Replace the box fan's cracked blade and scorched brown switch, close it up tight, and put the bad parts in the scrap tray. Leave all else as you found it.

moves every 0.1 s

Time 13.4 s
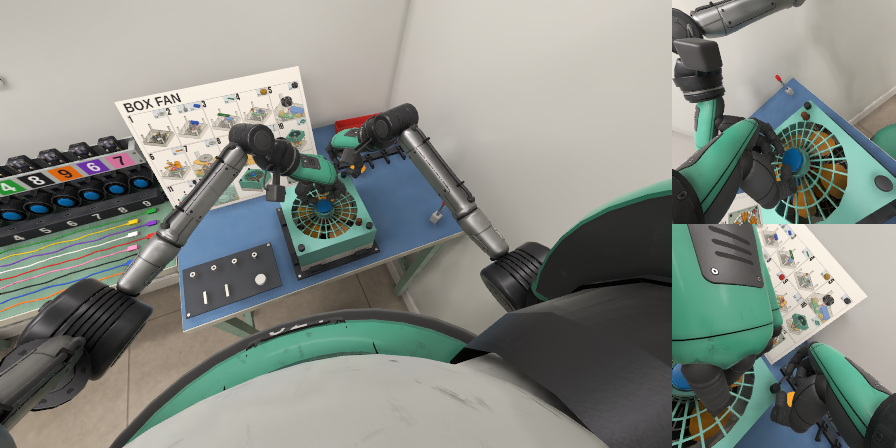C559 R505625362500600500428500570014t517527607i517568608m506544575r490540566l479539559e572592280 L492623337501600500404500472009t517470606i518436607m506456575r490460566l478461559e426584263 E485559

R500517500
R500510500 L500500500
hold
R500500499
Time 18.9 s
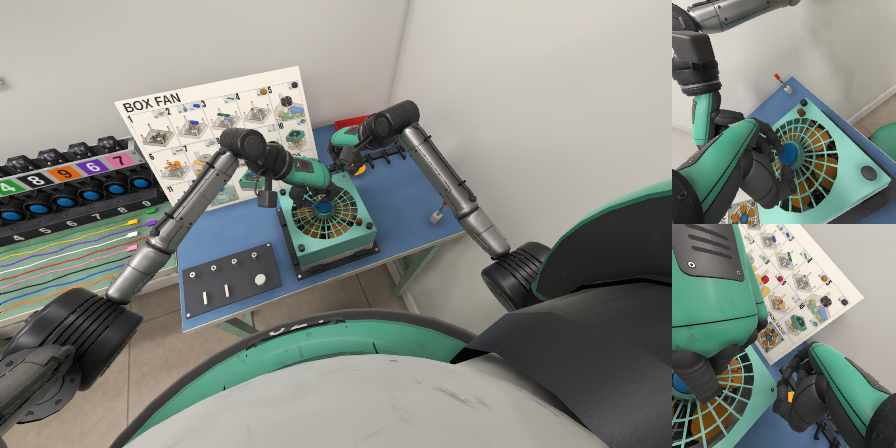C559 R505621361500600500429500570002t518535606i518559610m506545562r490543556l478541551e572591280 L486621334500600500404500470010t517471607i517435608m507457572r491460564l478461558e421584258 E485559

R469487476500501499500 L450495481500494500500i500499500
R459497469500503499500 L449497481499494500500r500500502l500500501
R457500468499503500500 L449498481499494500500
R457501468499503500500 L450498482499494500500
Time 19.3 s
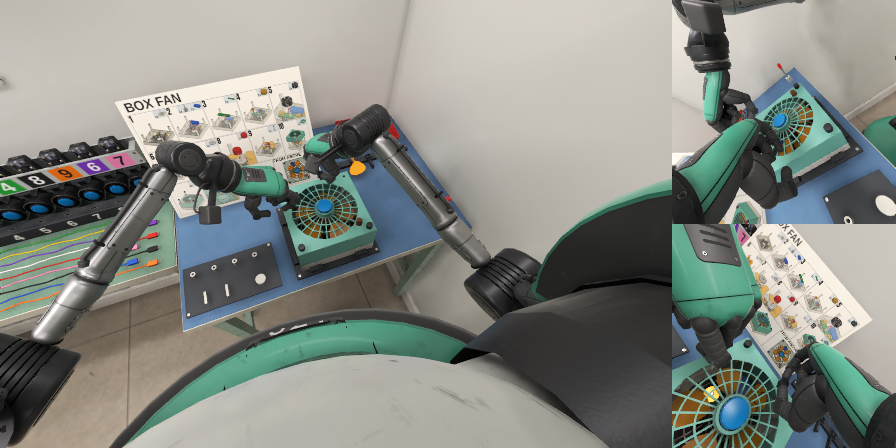C559 R490617350501600500431500573002t518535606i518559610m506545562r490543556l478541551e565594278 L465619326501600500408501462012t517473606i517434608m507457574r491460566l478461559e407584245 E485559

R457501468500503500500e479506494 L450498482499494501500
R457501467500503500500e484502500 L450498482500494501500
R458500468500503500500i506476480e488498509 L450498482500494500500
R457500468500503500500e488494516 L450498482499494500500
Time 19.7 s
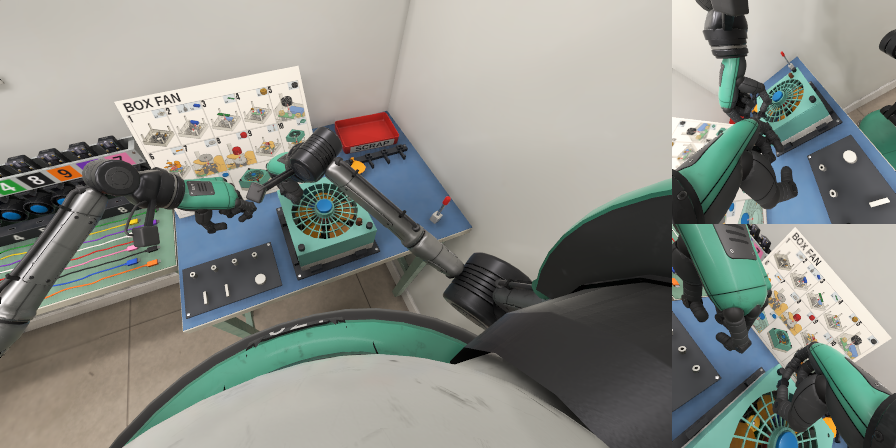C559 R471617336501600500435500576002t518535606i518559610m506545562r490543556l478541551e557595278 L443618318500600501412501453012t517473606i517434608m507457574r491460566l478461560e396579231 E485559

R458501468499503500500e486491520 L450499481499494500500
R458501469499503500500e481490519 L450498482500494500500
R458502469500503500500e473494509 L450498482500494500500
R459505469500503501500e467499496 L456499484499494500500
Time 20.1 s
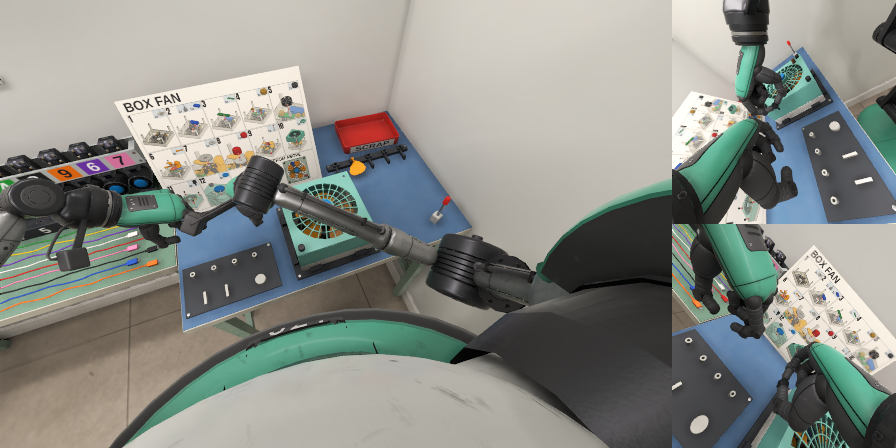C559 R453618322501600500438500579002t518534606i518559610m506545562r490543556l478541551e549592285 L421617310501600501416501445012t517473606i517434608m507457574r491460566l478461560e388570217 E485559

R460511470500504501500e466501488 L466499487499495500500
R468521475e474502487 L479499492
R479531484500501500500e485503488 L491500497
R490539492e495504490 L498500500500500501500
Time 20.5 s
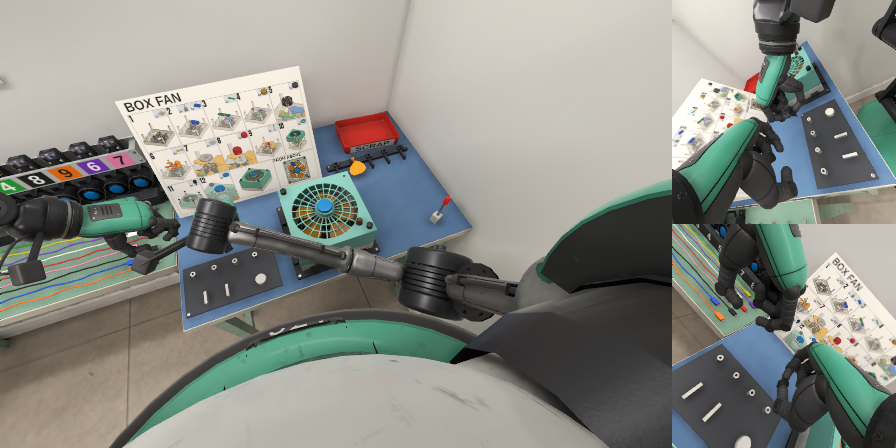C559 R439626312501600500441500581002t518534606i518559610m506545562r490543556l478541551e538592280 L412616307501600500419501442012t517473606i517434608m507457574r491460566l478461560e386566212 E485559

R497542498e501504492
R501540500e503503494
R502533500
R501522500t501520488i506476479
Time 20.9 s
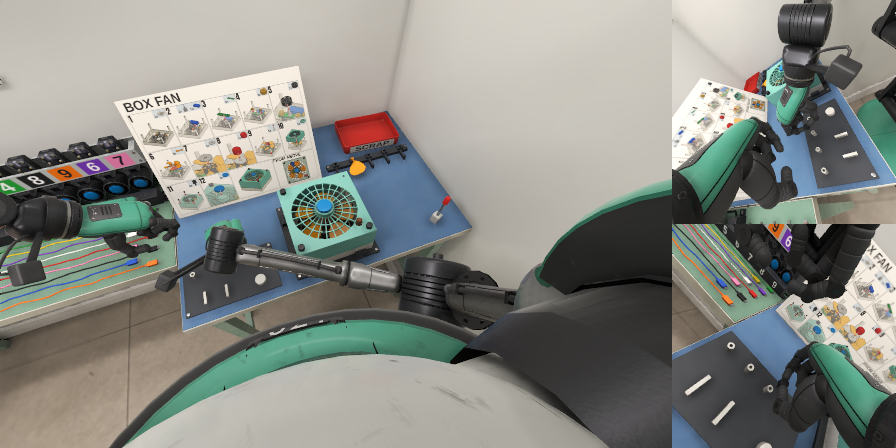C559 R438642311501600500441500581002t518534606i518559610m506545562r490543556l478541551e538593277 L411616306500600500419500442012t517473606i517434608m507457574r491460566l478461560e385566212 E485559

R500510500
R500502500
hold
hold
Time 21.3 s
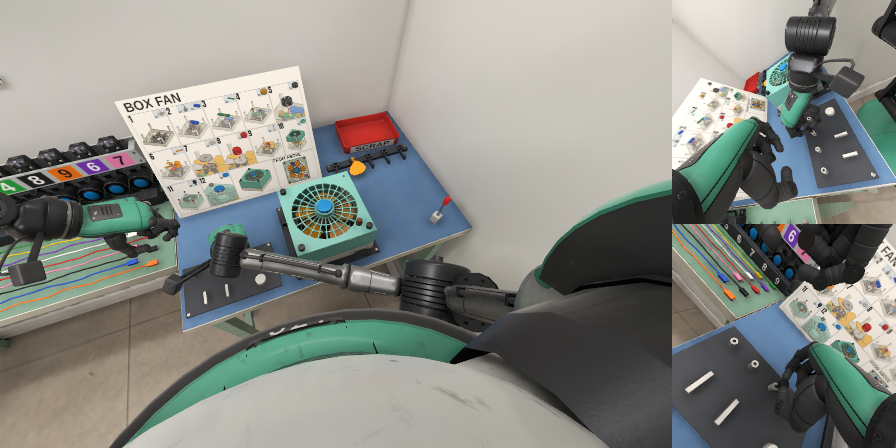C559 R438645311500600500441500581003t516534607i518558609m506545562r490543556l478541551e538594276 L411616306500600500419500442012t517473606i517434608m507457574r491460566l478461560e385566212 E485559

Rt503519489i505479482l500501500
Rt502515492i504482486l500501499
Rt502510495i503486489m500501499r500501499
Rt502508496i503487491
hold
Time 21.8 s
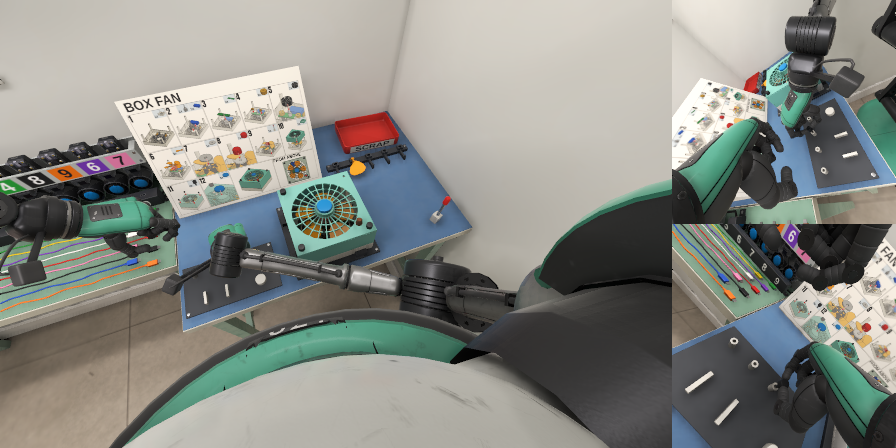C559 R438645311500600500441500581003t516533607i518558608m506546561r490544555l478542550e538594277 L411616306500600500419500442012t517473606i517434608m507457574r491460566l478461560e385566212 E485559

Rm500499501l500500501
R500499499
hold
hold
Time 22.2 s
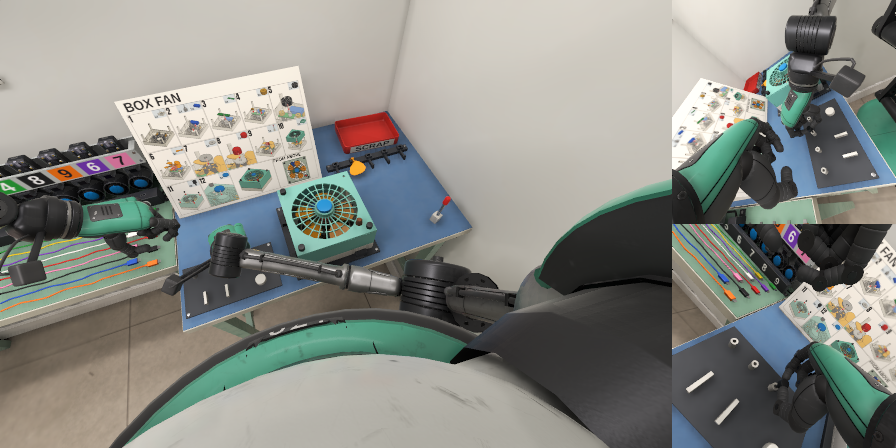C559 R438645310500600500441500581003t517533607i518558608m506545562r490544555l478542551e538594276 L411616306500600500419500442012t517473606i517434608m507457574r491460566l478461560e385566212 E485559

hold
R500498500t502510494i502489493r500499501
R499496500
R499494500
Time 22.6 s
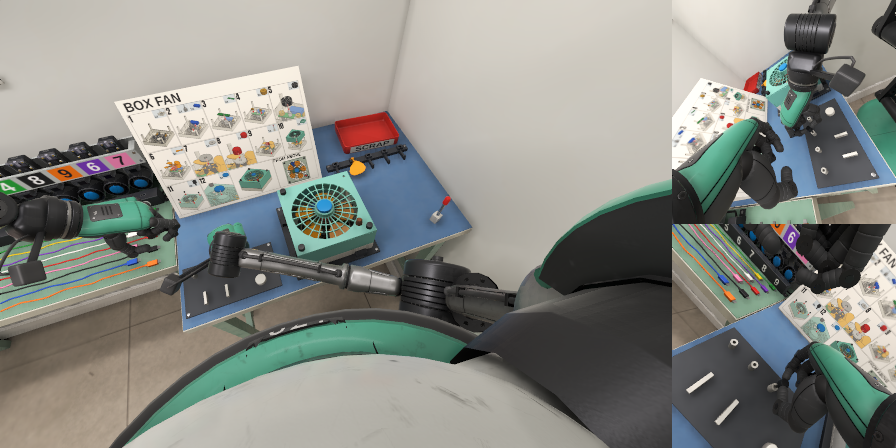C559 R438644310500600500441500581003t518533606i518558609m506545562r490543556l478542551e538594276 L411616306500600500419500442012t517473606i517434608m507457574r491460566l478461560e385566212 E485559

R499497500
Rt501511494i502488493
R500502500t501512494
R500503500i503487492
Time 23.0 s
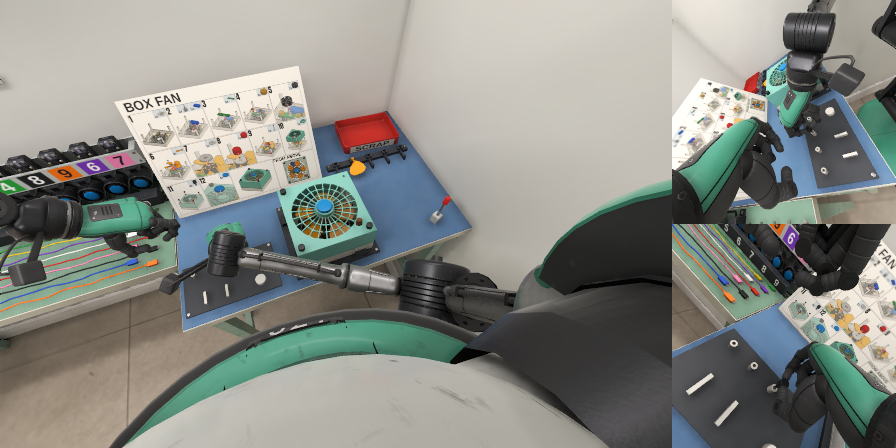C559 R438644310500600500441500581003t517533606i518558609m506545562r490543556l478542551e537594277 L411616306500600500419500442012t517473606i517434608m507457574r491460566l478461560e385566212 E485559

R500503500
R500502500t502513493
R500502500i503486491
R500502500t502514493
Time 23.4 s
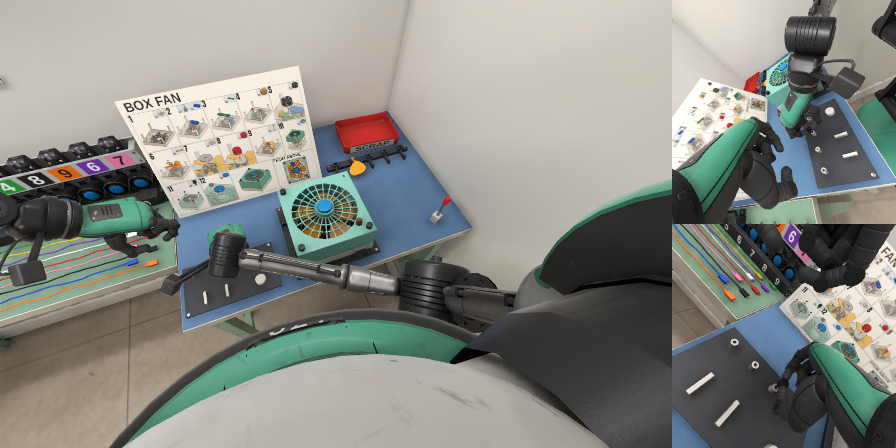C559 R438645310500600500441500581003t518533606i519558609m506545562r490543556l478542551e537594276 L411616306500600500419500442012t517473606i517434608m507457574r491460566l478461560e385566212 E485559

R500502500t502514492i503485490
R500502500t502515492
R500502500t502516491i503484489
R500504500t502518490i503482488
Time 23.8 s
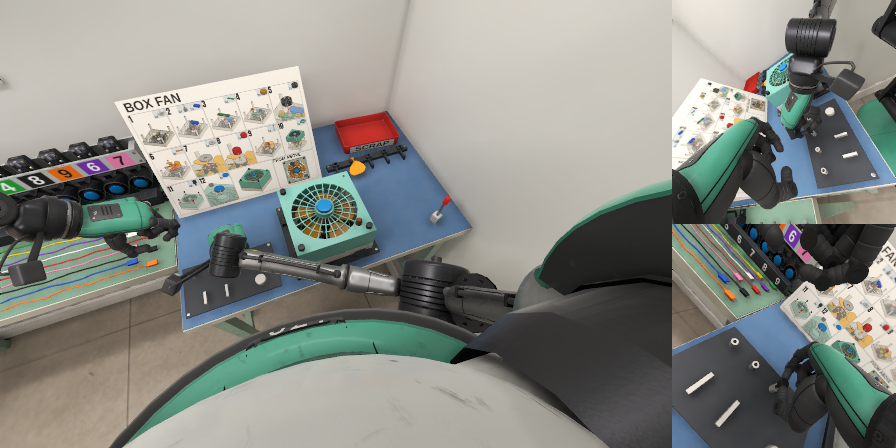C559 R438646311500600500441500581003t517533606i519558609m506545562r490543556l478542551e537594276 L411616307500600500419500442012t517473606i517434608m507457574r491460566l478461560e385566212 E485559

R500505500t503520488i504480486
R500504500t503521487i505479485
R500504500t503522486i505478484
R500504500
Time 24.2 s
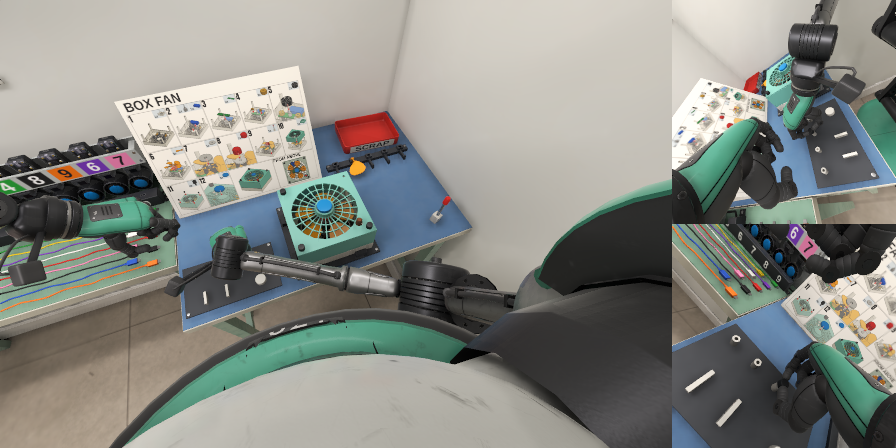C559 R438648311500600500441500581003t517534606i518558609m506545562r490543556l478542551e537594276 L411616306500600500419500442012t517473606i517434608m507457574r491460566l478461560e385566212 E485559

R500503500
R500501500
hold
hold
R500499500500501500500t502515491i503485490 Lt500497500i500503500
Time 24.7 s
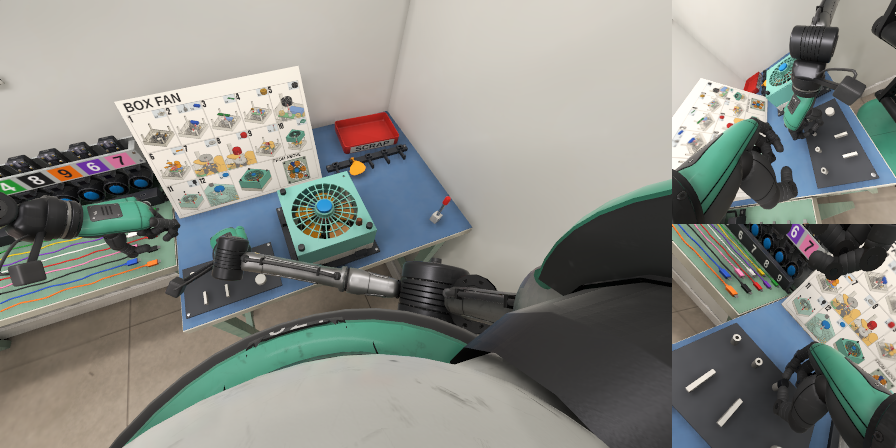C559 R438648310500600500441500581003t517534607i518558609m506545562r490543556l478542551e537594276 L411616306500600500419500442012t517473606i517434608m507457574r491460566l478461560e385566212 E485559

Rt501504498i501496498e500498505 Lt501495498i501505498m500500499r500500499l501500499
Rt500499500i499500500 Lt500498500i500502500m499500500r499500500l501500500
Rt500498500i499501500 Lt501497499i501504499m500500499r500500499
Rt500497500i500502500 Lt501491497i502509496m500500497r500500497l500500498
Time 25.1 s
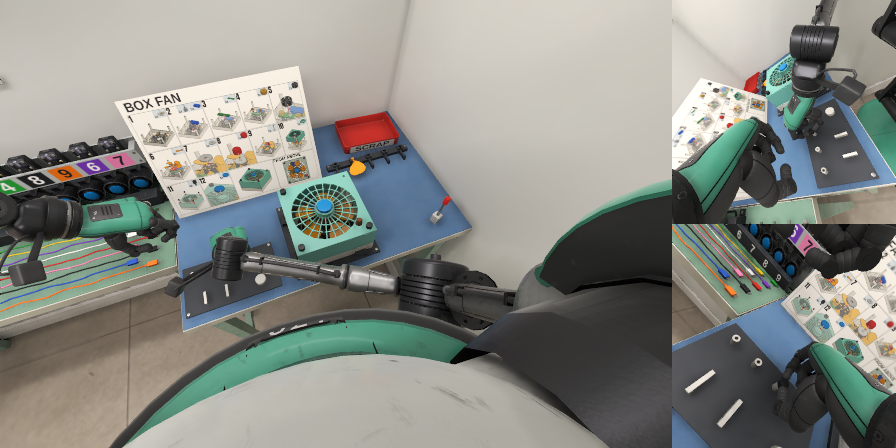C559 R438648310500600500442500581005t517532607i518559610m506545562r490543556l478542551e537593277 L411616306500600500419500442007t518469606i518438607m506457574r490460566l479461559e385566212 E485559

R500498500t500497500i500502499 Lt500501501i500499501m500499501r500499500l500501500
R500486500t500493501i499508499m500499503r500499502l500499501e502497509 Lr500500501
R500471500t500493500i499509499m500499507r500497503l501498504e503496512 Lm500500502
R501457500t500497499m500498507r500498506l501499503e502496510 Li499498500l500500501
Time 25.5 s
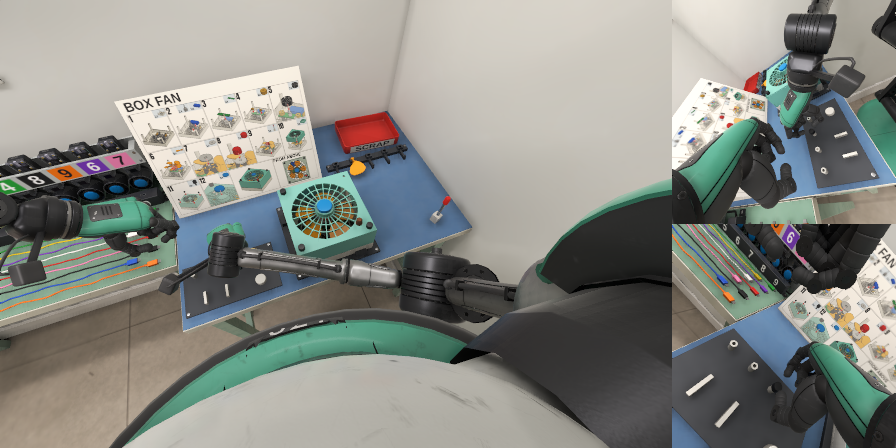C559 R438642310500600501442500581015t517525607i517566608m506544566r490541558l478541552e538592280 L411616306500600500419500442008t518469606i518437608m506456574r490460566l479461559e385566212 E485559

R503450500t500500499i500502499m500500506r500499504l501498505e501496508
R513451501500501500500m500500505l500500503e507497508
R525458503499503500500r500500502l500500503 L502500500
R539473506499507499500r500500502l500500502 L513500504500502500500
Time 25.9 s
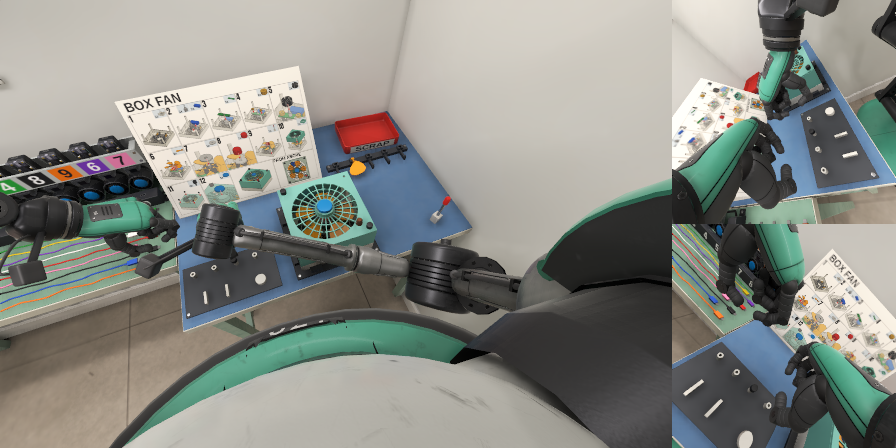C559 R443622311499600500444499583016t517525606i517568607m506543573r490540562l478540557e542592283 L412616307500600500419500442008t517470607i518437608m506457574r490460566l479461560e385566212 E485559

R550488507500510499500r500500502 L527500510500503500500
R555497508500510500500m500500501r500500502 L539499515500504500500
R555500508500510500500r500500502l501500501 L546499517500506500500
R555502508500510499500r500500502 L549499518500506500500
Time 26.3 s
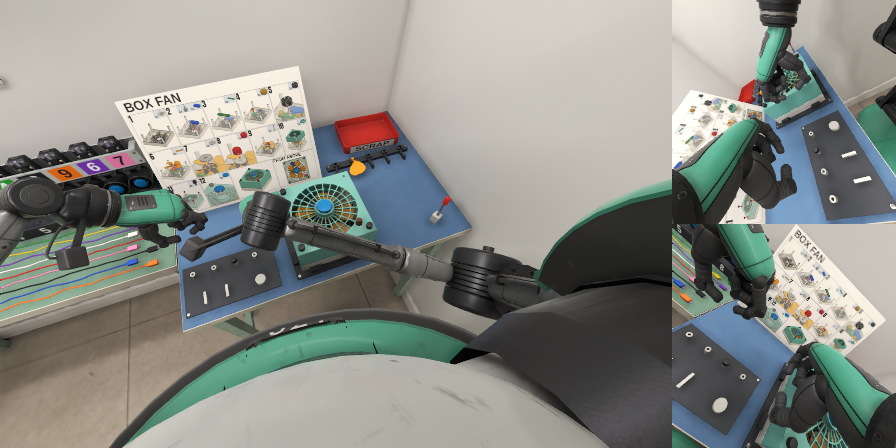C559 R465619315499600500456499590015t517525606i517568607m506543574r490540565l478540559e558594280 L426617312500600500415500447008t517470607i518437608m506457574r490460566l479461560e389572221 E485559

R555502508500510499500l500499501 L550500518500506500500
R555502508500510499500 L550500518501506500500
R554501507500510499500 L549499518501506500500
R554501507500510500500 L549499518500506500500
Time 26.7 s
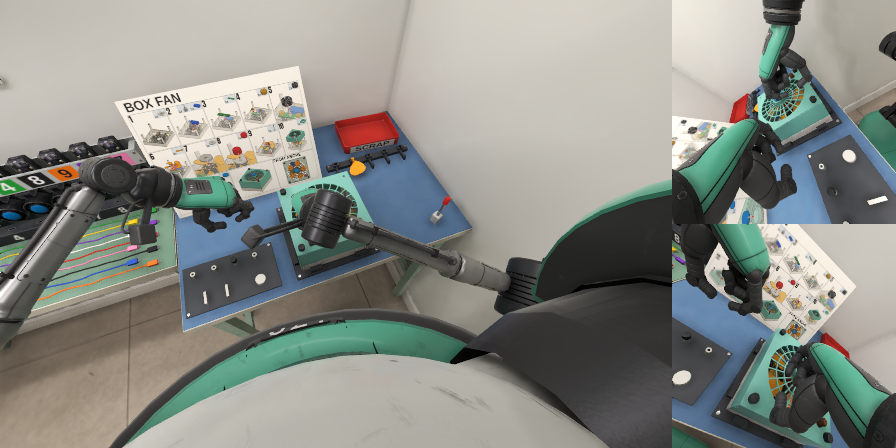C559 R488620318500600500470500595015t517525606i517568607m506543574r490540566l478539560e578592275 L448617320500600500411500455008t518470607i518437608m506457574r490460566l479461560e397579235 E485559

R554501508499510500500 L549500518500506500500
R554501508499510499500 L549500518501506500500
R552502507500510499500 L549500518501506500500
R543507506500508500500 L549500517500506499500
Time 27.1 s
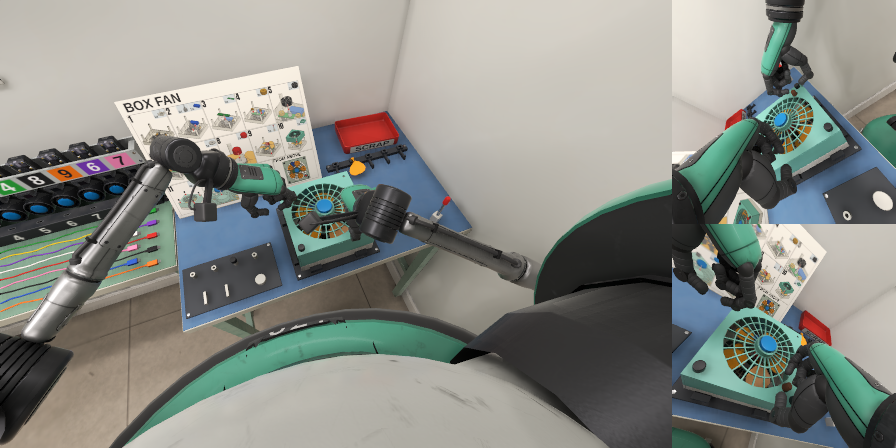C559 R511621321500600500485500599015t517525606i517568607m506543574r490540566l478539560e596584269 L469617328500600500407499463008t518470607i518437608m506457574r490460566l479461560e409583249 E485559

R533514505500506500500 L549500517500506499500
R519521503 L547501517501506500500
R507523501 L542504515501505500500
R501515500 L528511510501503500500
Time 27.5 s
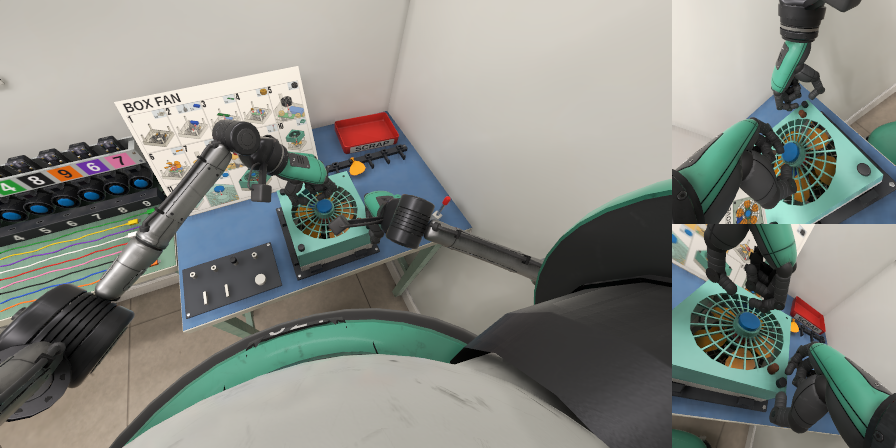C559 R521629323500600500490500599015t517525606i517568607m506543574r490540566l478539560e603580264 L489618336500600499404500472008t518470607i518437608m506457574r490460566l479461560e422583262 E485559

L514517505
L504512501501501499500
hold
R499500500 L499501500500500500500
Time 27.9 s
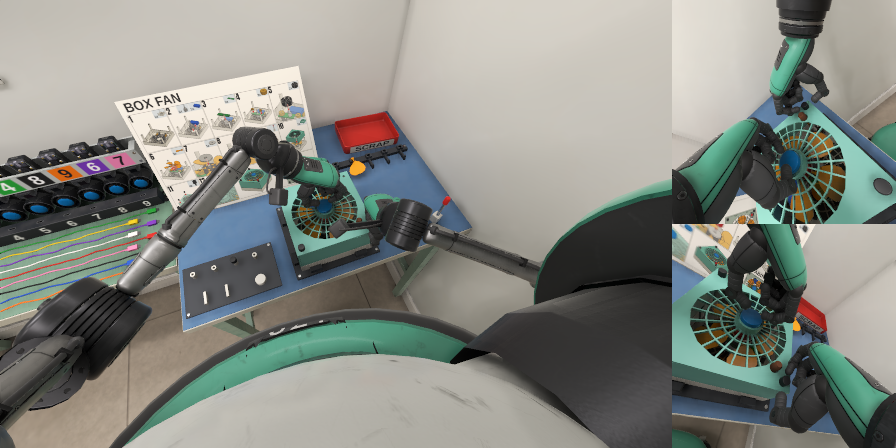C559 R521630323500600500490500599015t517525606i517568607m506543574r490540566l478539560e603580264 L492623337500600500404500473008t518470607i518437608m506457574r490460566l479461560e426583263 E485559

Ri500501501
Ri499501501
hold
hold
R500500502500501500500t500505500i500496500 L500502500t500499500i500501500
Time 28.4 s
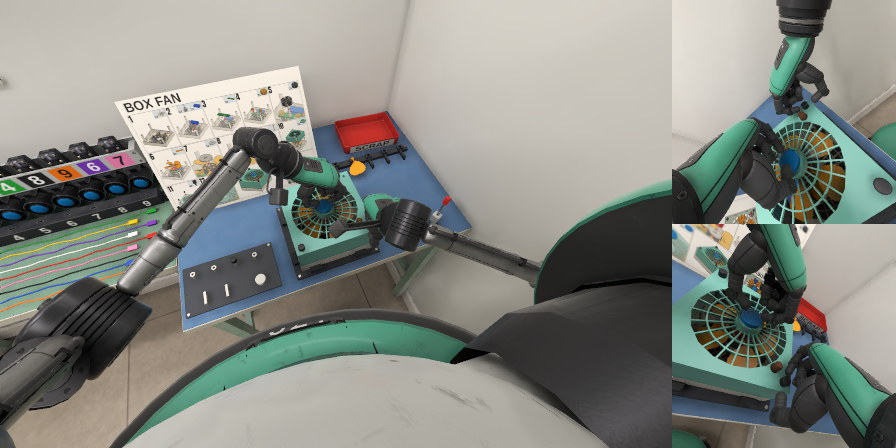C559 R521630323500600500490500599015t517525606i517568607m506543574r490540566l478539560e603580264 L492623337500600500404500473008t518470607i518437608m506457574r490460566l479461560e426583263 E485559

R500500503 L500504501
Ri500495500 L500506501
R500500501i500496500 L500507500
Rt500501500i500496500 L500508500
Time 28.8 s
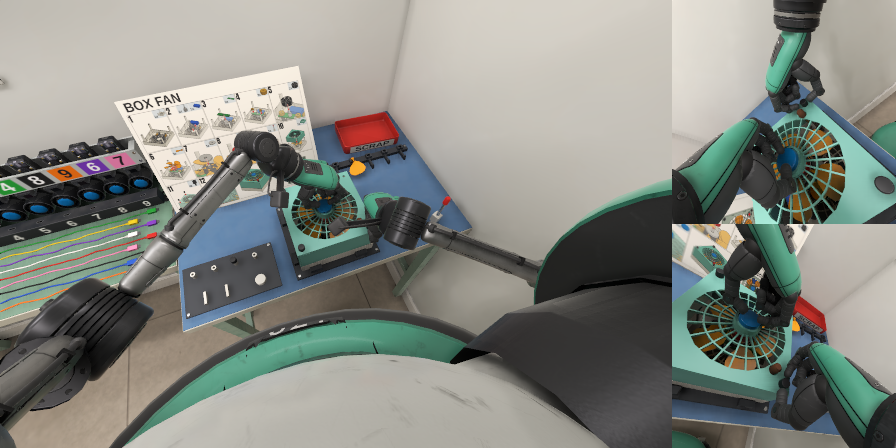C559 R521630324500600500491500600008t517530606i518563607m506543574r490540566l478539560e602581264 L492626337500600500404500473007t518469606i518437607m506457574r490460566l479461560e426584263 E485559

Rt500502500i500496500 L500508500
Rt500503500i500495500 L500511499
Rt500503500i500495500 L500514499
Rt500503500i500501500 Lt500496500i500503500m500500499r500500499l500499499
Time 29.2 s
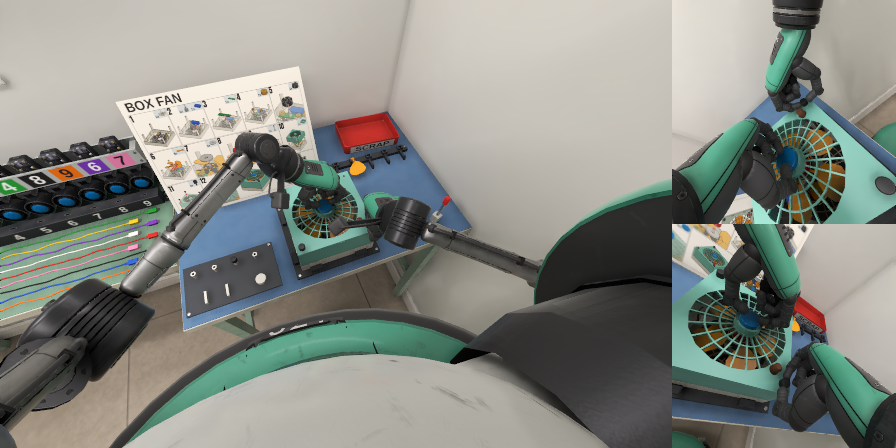C559 R521630324500600500491500600004t517533606i518560608m506543574r490540566l478539560e602581265 L493626338501600501404501473007t518469605i518437606m506457574r490460566l479461560e427584263 E485559

Rt501502499i501496498 Lt501493498i501506498m500500497r500500497l501500497
Rt502510494i503488493m500500498r500500498l501501498 Lt501488496i502511496l501500497
Rt503518489i504481488m500500497r500500497 L499513499m500500497r500500497l501500497
Rt502520488i503479486m500500497l501501497 Lt501495500i501506500m500500497r500500497l501500497
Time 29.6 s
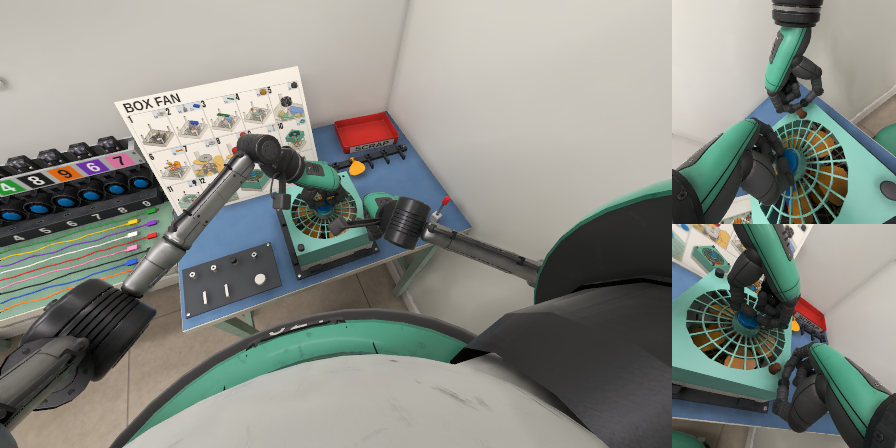C559 R520630324499600500491500600002t518534606i520559608m506543572r490540564l479540558e602581265 L493627338501600501404501473000t518459601i519443602m506457571r490460563l479461557e427584263 E485559

R500498500t502521487i503479486m500500497r500500497 Lt500501502i500502502m500500497r500500497
R500495500m500500497r500500497l500500498 Lt500504504i499499504m500500497r500500497l500500498
R500493501i504479485m500500497r500500497l500500498 Lt500506504i499498504m500500497r500500497l500500498
R500491501t502521486m500500497r500500497l500500498 Lt500507504i499497504m500500497r499499498l500499498
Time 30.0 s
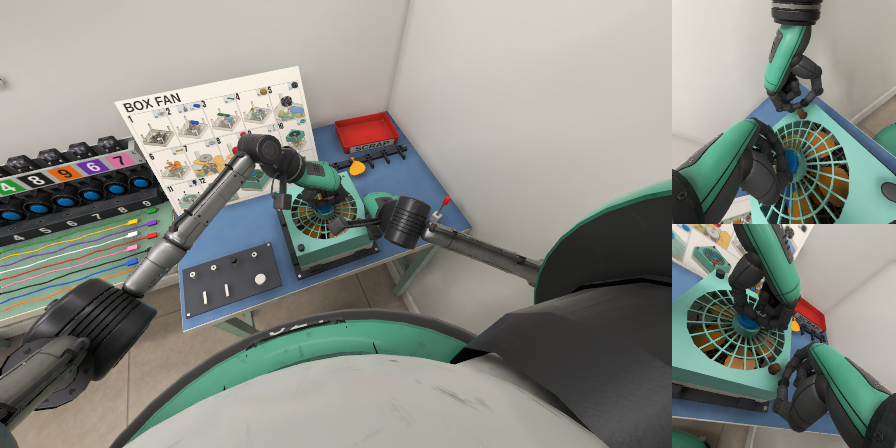C559 R520629323500600500491500600002t518535607i518559609m506543569r490540561l479540555e602580265 L494627338501600501404501473000t518458601i519444602m507457567r491460559l479461554e427584263 E485559

R500489501 Lt500508504i499496504m500499498
R500488500i505478483m500500497r500501497l500501498e502496506 Li499496505m500499500r499498500l500499500
R499490500t502519487i504480485m500500497l500501498 Lt500507505i499496505m500500502r500499502l500500502
R499493501t502515490i504483488m500500497l500501498 Lt500507505i499496505m500500503
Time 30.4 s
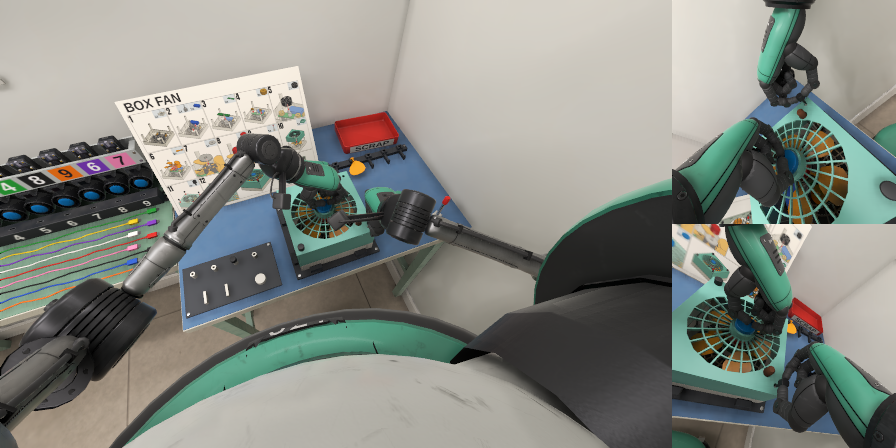C559 R521624324500600500491500600001t518535607i518559609m506543565r491541558l479541553e603579267 L493627338501600501404501473000t518460602i519443603m507456566r490459559l479460553e427584263 E485559

Rt501511494i502487492m500501497r499501498l500501498 Lm500500503r500500503l500500502
R500498501t501509495i502489493 L496511498m500500503l501500502
Rm500502499r499501499 Lm500500503r500500502l501500502
R499500501r500502500 Li499496504r500500502
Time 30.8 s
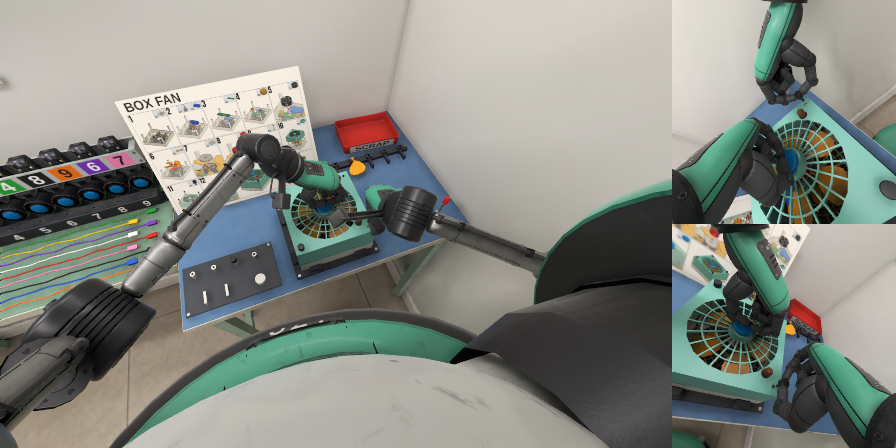C559 R521623324500600500491500600003t517534606i518558608m506545562r490542556l478542551e603579267 L493627338501600501404501473000t518461602i519443603m507456570r490459562l479460556e427584263 E485559

Lm500500502l500501501
Lt500507504l500501501
Lr500500501
Li499496504
Ll500500501
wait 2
R499501502
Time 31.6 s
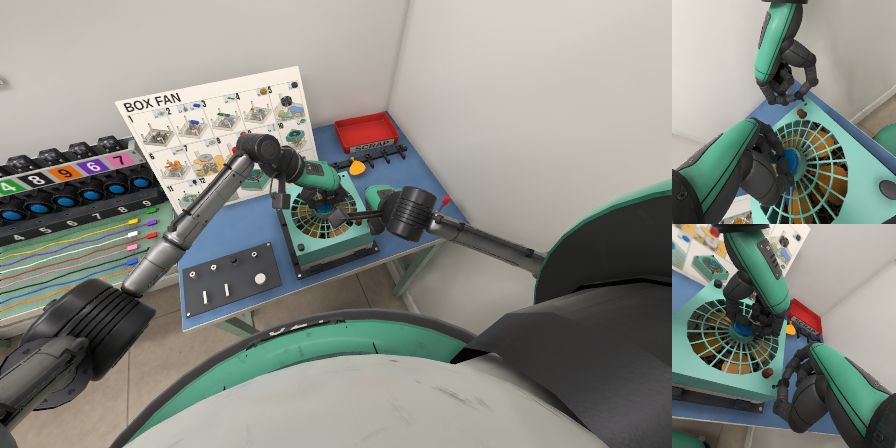C559 R521623324500600500491500600003t517534606i518558608m506545562r490543556l478542551e603579267 L493627338501600501404501473000t518462602i519442603m507456572r490459564l478461558e427584263 E485559

Lm500500501
hold
hold
L495497498i499495504r500501501
R499498501 L490485496499499501500t499508504i498494504m500500501l501500501
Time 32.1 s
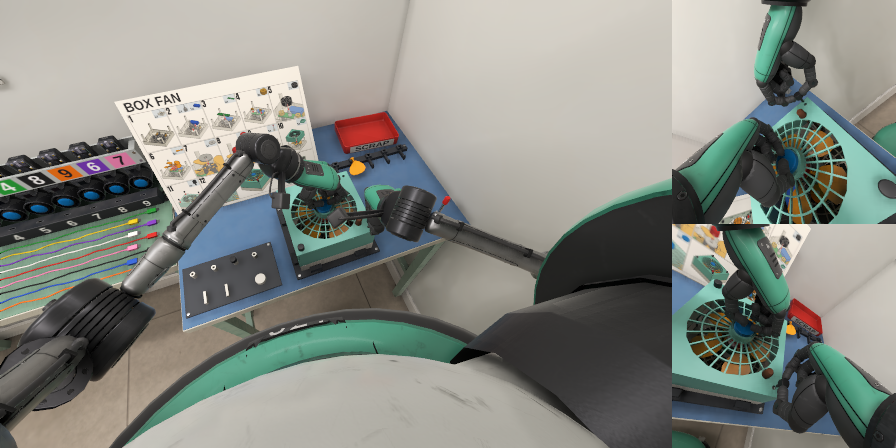C559 R520624324500600500491500600003t517534606i518558608m506545562r490543556l478542551e602579267 L492626337500600500404500473002t518465604i519440606m507456572r490459564l478461558e426584263 E485559

R495488500 L476482491500497500500t499507502i499494502m500500502r500500502
R488478499500498500500 L461486485500495500500t499505501l500500501
R472482497500494499500 L451492482500494500500r500500501
R456492495500490499500 L449495482500494500500
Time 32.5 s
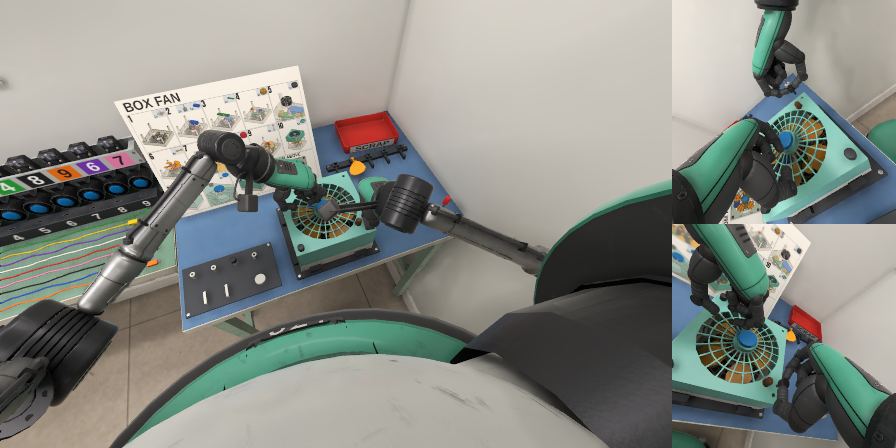C559 R514617324500600500487500599003t517534606i518558608m506545562r490543556l478542551e598583270 L478620332500600501406500467012t517472606i518434608m507456574r490460566l478461559e415584255 E485559

R449498495500489500500 L449497482499494500500t500501500
R448499495500489500500 L449498482499494500500
R448499494500489500500e460513516 L450498482499494500500
R449499493500489501500e461509516 L450498481499494500500
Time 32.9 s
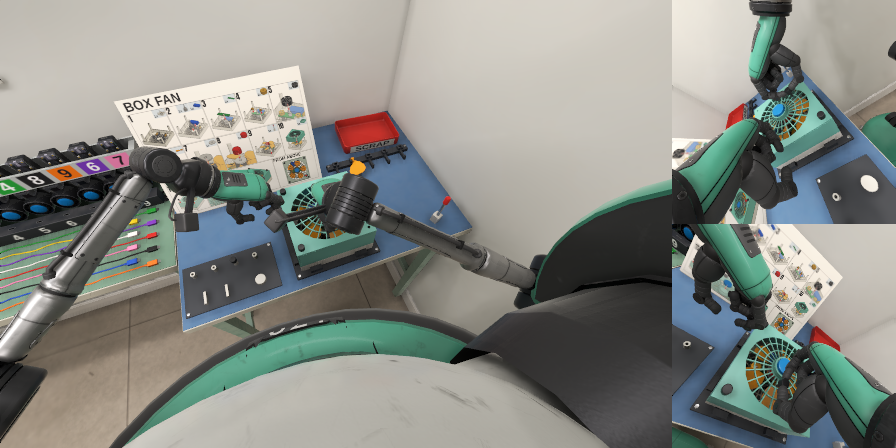C559 R492616321501600500471500596003t517534606i518558608m506545562r490543556l478542551e580591276 L456619324500600500409500458013t517473606i518434608m507456574r490460566l478461559e402581240 E485559

R449500493500489501500t501512494i502487492 L450498481500494500500
R448500494500489500500t502514492i503485490 L450498482500494500500e479487467
R448499494500489500500t502516491i503483489 L450498482499494500500
R449500494500489501500t502518489i502482487 L450499482499494500500
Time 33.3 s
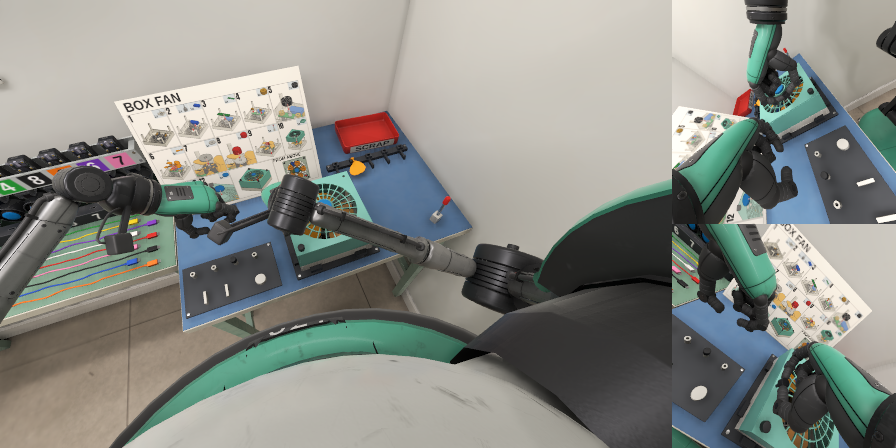C559 R470616318501600500455501589003t518534606i519558608m506545562r490543556l478542551e562593282 L435617315501600500413501450013t517473606i518434608m507456574r490460566l478461559e392575226 E485559

R452507495500488501500t503521487i504480485 L451498482499494501500
R456515495500489501500i505479485 L453498482499494501500
R469526496500493501500 L461498485500495500500
R482536498i505479484 L471499489500496500500
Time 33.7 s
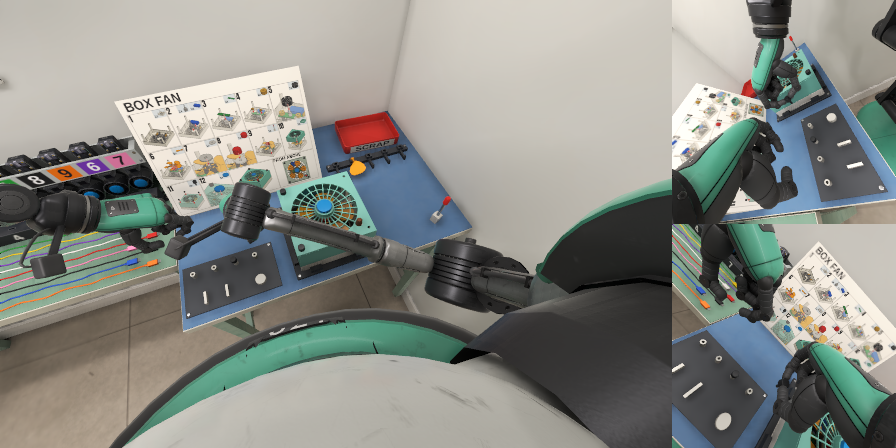C559 R452622316501600500442501582003t517534606i518558608m506545562r490543556l478542551e549592283 L415616308500600500418501443013t517473606i518434608m507456574r490460566l478461559e386566214 E485559

R493542500e500503494 L485500495
R500542500e504503494 L496500499
R503537501e504503494
R502529500
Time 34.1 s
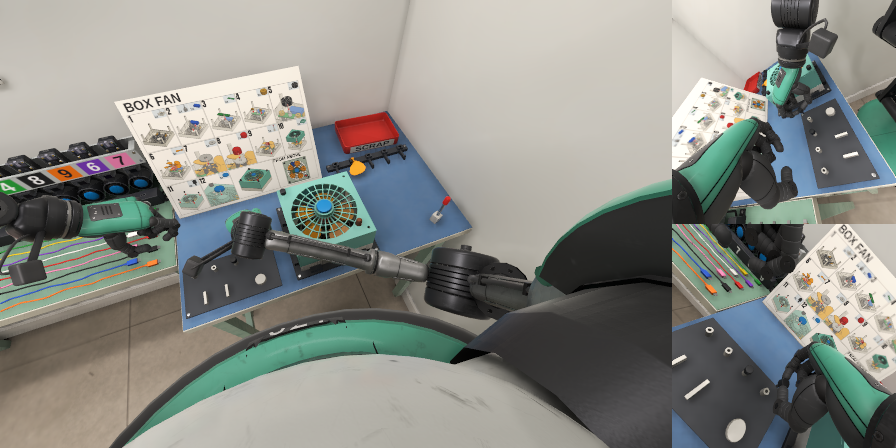C559 R449639315500600500442500581003t517534606i518558608m506545562r490543556l478542551e549594281 L411616307500600500419500442013t517473606i518434608m507456574r490460566l478461559e385565212 E485559

R501516500t503520488i505480486
Rt502516491i504484489r500500499
Rt501511494i502488492m500500499r500501498l500501499
Rt501509495i502489493r500500499
Rm501500500
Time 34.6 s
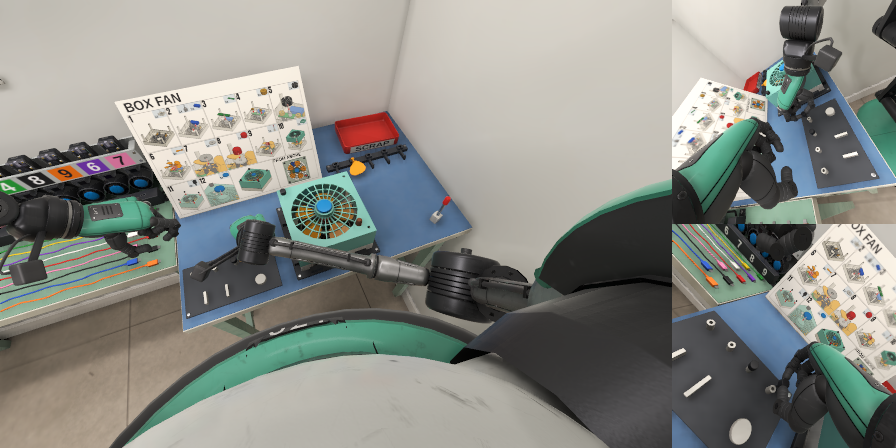C559 R449643315500600500442500581003t517534606i518558608m506545561r490544555l478543550e549594280 L411616307500600500419500442013t517473606i518434608m507456574r490460566l478461559e385565212 E485559

Rm500500501l500499501
R500500500
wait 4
R501499499
hold
hold
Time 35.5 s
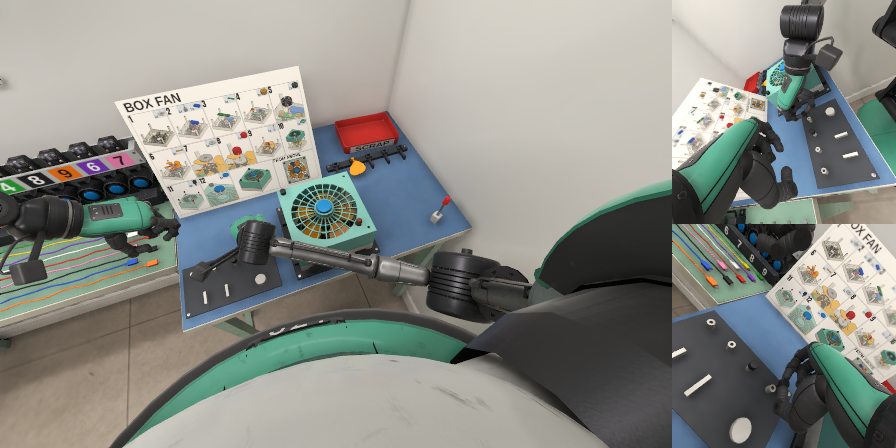C559 R450643315500600500442500581003t517534606i518558608m506546562r490543555l478542551e549594280 L411616307500600500419500442013t517473606i518434608m507456574r490460566l478461559e385565212 E485559

R500500500
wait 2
R500501499
R500502499
R500503499
R501503500
